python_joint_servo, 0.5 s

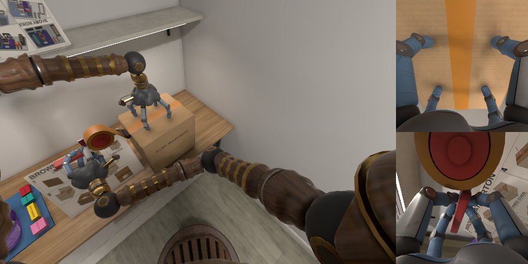R joints -11 47 -92 97 -41 -75 -62, 534 423 331, 84 55 -1, -29 43 -86, 21, tips 0 -20 175, 18 10 174, -1 21 176, -20 -7 175. L joints 32 99 -104 94 98 -76 -44, 724 123 326, 0 0 -100, 23 97 0, 156, tips 0 88 179, 88 0 179, 1 -88 178, -87 0 179. Torso joints 448. Base. Camera 111 -11 906, 61 -12 -78, -18 -98 0
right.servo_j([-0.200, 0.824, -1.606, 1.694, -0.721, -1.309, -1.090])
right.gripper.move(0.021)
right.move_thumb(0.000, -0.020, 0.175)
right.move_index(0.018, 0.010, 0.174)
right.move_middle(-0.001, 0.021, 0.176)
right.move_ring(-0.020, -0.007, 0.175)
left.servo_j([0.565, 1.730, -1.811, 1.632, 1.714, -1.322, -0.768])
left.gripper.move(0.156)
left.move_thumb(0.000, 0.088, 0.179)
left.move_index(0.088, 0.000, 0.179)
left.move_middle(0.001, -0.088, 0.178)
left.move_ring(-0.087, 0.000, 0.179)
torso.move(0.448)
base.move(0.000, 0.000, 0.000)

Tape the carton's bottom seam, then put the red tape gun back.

right.servo_j([-0.190, 0.823, -1.613, 1.693, -0.725, -1.307, -1.095])
right.gripper.move(0.006)
right.move_thumb(0.001, 0.002, 0.160)
right.move_index(-0.001, -0.017, 0.160)
right.move_middle(-0.015, -0.009, 0.154)
right.move_ring(0.007, 0.017, 0.156)
left.servo_j([0.565, 1.726, -1.814, 1.631, 1.711, -1.318, -0.770])
left.move_ring(-0.089, -0.001, 0.178)
